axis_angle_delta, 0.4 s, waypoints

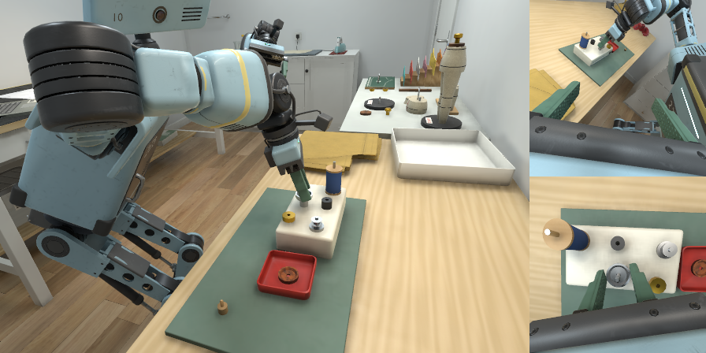R 493 -305 98, 32 -4 -95, -14 -99 0, 36. L 446 102 281, -11 -89 -44, -96 -2 29, 110. Camera 397 -863 420, 2 89 -45, 100 -6 -6

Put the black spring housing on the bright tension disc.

right position: 0.0 0.0 0.5; rotation: 0.71 0.66 0.27 0.2; gripper: 4.6
left position: 0.0 0.0 0.0
